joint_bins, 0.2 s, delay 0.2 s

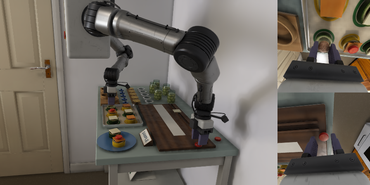R joints 76 52 -122 96 -107 49 -128, 445 -342 46, 0 -1 -100, 2 -100 0, 42. L joints 52 39 -128 138 -155 79 -69, 136 162 56, -2 0 -100, -10 -99 1, 32. Torso joints 600. Base. Camera -38 -1059 495, 26 92 -29, 96 -26 4

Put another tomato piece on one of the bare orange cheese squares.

126 126 128 125 128 126 128 94 127 128 128 125 127 126 127 85 128 128 128 128
